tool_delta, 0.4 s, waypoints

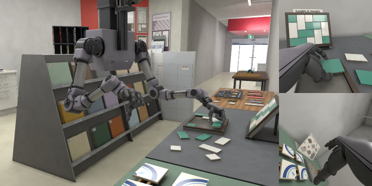R -21 242 916, 4 61 -79, 45 -72 -53, 96, tips 15 -12 123, 26 105 124, 5 106 125, -16 106 122, -40 102 103. L 468 415 1298, -14 81 -57, -94 8 34, 28, tips 15 -16 124, 23 -74 125, 5 -45 63, -12 -43 56, -28 -41 51. Base. Camera 467, 0 18 98, 100 -1 0

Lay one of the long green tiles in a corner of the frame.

L493501508501501498485t502486498i499514497m500500500r500500500l500501501
